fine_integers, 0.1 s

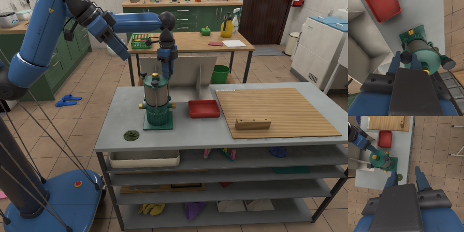R 568 -62 450, 54 17 -82, 30 -95 0, 49. L 697 195 257, 0 0 -100, -51 -86 0, 30. Base. Camera 729 -718 682, -1 80 -59, 100 0 -1
56846,-6171,44995,-28832,-4408,-9030,4850,69700,19476,25653,30293,-8285,-45,3042,0,0,0

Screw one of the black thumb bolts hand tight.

56889,-6127,44980,-28837,-4411,-9026,4850,69862,19449,25613,27398,-15237,45,0,4,-4,-2
